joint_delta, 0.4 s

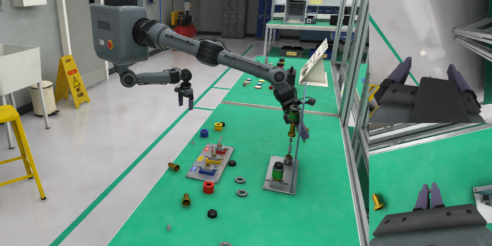R joints 35 84 -55 49 -43 -3 -66, 362 -895 863, 27 -44 -86, -85 -53 0, 10. L joints 12 -6 -24 82 -6 -95 31, 461 41 704, 0 0 -100, 0 -100 0, 94. Torso joints 392. Base. Camera -854 -1607 1468, 57 72 -39, 78 -62 0

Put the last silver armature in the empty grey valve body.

R510670402706520525646490 L500501500499500501500500 T501 B500500500
